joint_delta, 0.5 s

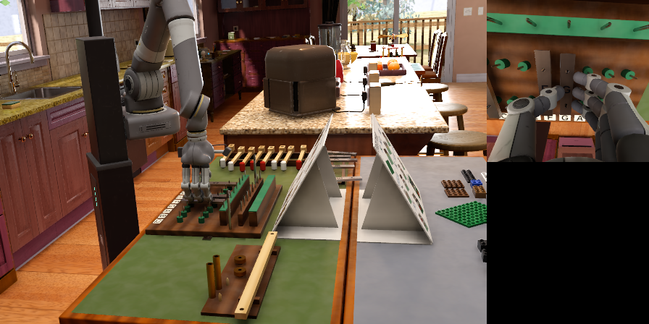R joints 73 32 -12 126 9 28 22, 102 -424 62, 0 0 -100, -60 -80 0, 14, tips 0 -18 174, 30 18 177, 0 19 177, -30 19 177. Torso joints 788. Base. Camera -430 -1982 627, 38 88 -27, 91 -41 -6

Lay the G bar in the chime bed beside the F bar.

R499499499500499502500517t500490501i500508501m500506501r500506501 B500500500
